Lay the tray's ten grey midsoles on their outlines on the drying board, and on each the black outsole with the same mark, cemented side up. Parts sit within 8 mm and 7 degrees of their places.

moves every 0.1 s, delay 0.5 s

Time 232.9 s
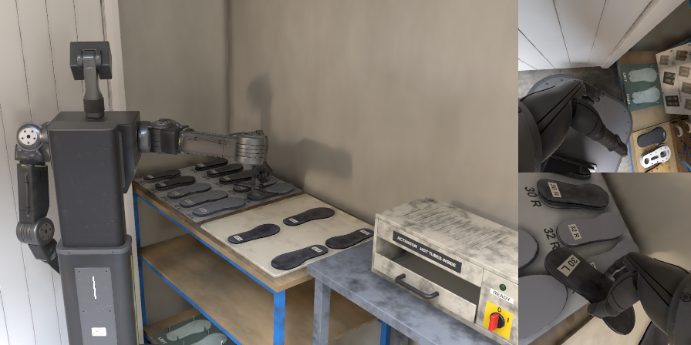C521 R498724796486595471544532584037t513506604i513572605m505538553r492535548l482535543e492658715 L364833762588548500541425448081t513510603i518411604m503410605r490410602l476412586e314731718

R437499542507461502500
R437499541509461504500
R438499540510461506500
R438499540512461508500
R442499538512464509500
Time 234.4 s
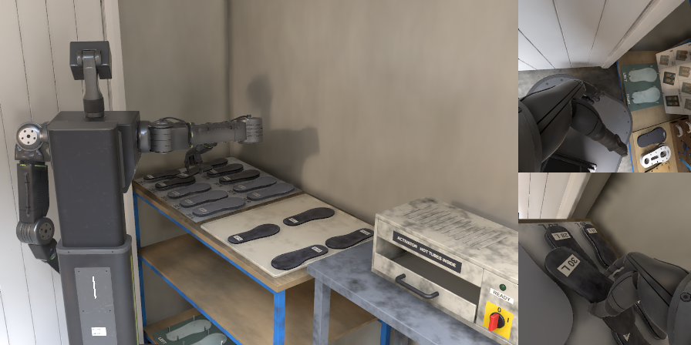C521 R434724843500600500417500556037t513506604i513572605m505538553r492535548l482535543e492660770 L364833762588548499541425448081t513510603i518411604m503410605r490410602l476412586e314731718

hold
R499499498
R499499497
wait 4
B498502496
B494507484
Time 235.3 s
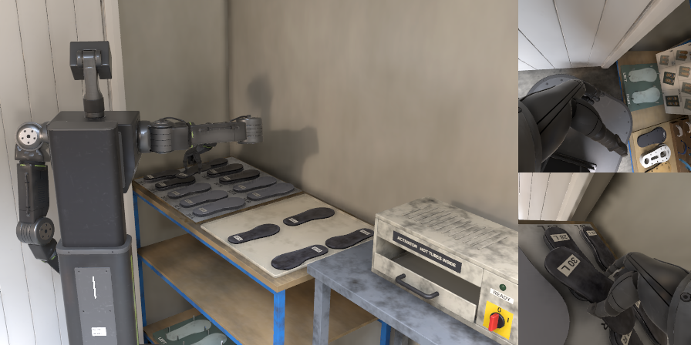C521 R433724843498600501416498555037t513506604i513572605m505538553r492535548l482535543e491660771 L364833762588548500541425448081t513510603i518411604m503410605r490410602l476412586e314731718

B488514467
B482521451
B478527439
B477529433
B477529433
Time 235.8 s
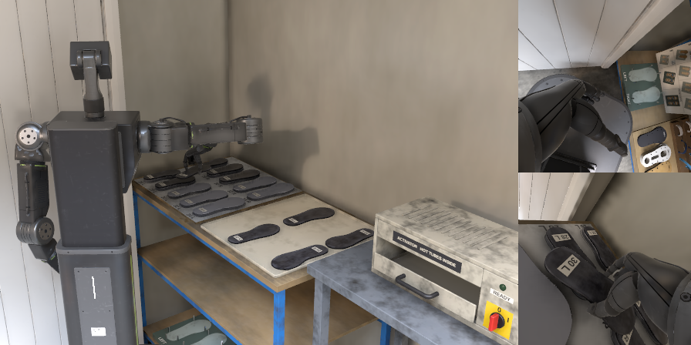C521 R433724842498600501417498556037t513506604i513572605m505538553r492535548l482535543e491660770 L364833762588548499541425448081t513510603i518411604m503410605r490410602l476412586e314731718

B478527439
B482522449
B487515464
B493508482
hold
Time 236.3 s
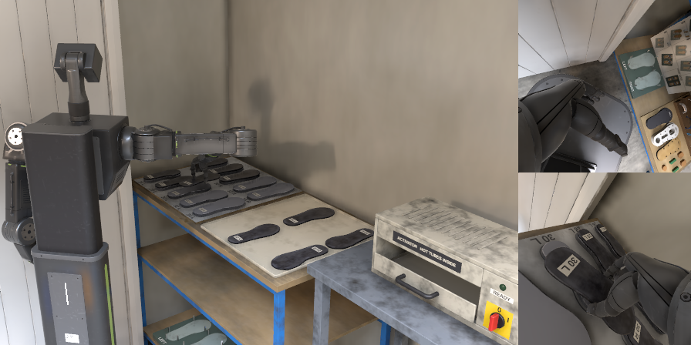C521 R443724815499600502430498571037t513506604i513572605m505538553r492535548l482535543e486660738 L359833752586548481529425440081t513510603i518411604m503410605r490410602l476412586e302731718

hold
hold
hold
hold
R491499508
